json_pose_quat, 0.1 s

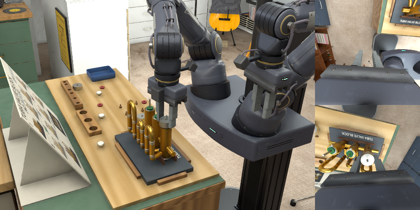R 422 171 1023, 0 0 -100, -28 96 0, 39. L 267 377 1124, -1 0 -100, 0 -100 0, 29. Base. Camera 856 996 1583, -39 -79 -48, -90 44 1
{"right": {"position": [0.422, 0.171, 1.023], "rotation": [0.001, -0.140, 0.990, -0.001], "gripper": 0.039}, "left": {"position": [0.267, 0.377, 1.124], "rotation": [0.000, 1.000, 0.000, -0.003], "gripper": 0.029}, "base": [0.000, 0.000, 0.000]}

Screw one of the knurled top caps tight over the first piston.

{"right": {"position": [0.423, 0.172, 1.018], "gripper": 0.031}, "left": {"position": [0.267, 0.378, 1.124], "rotation": [0.000, 1.000, 0.000, -0.002]}}
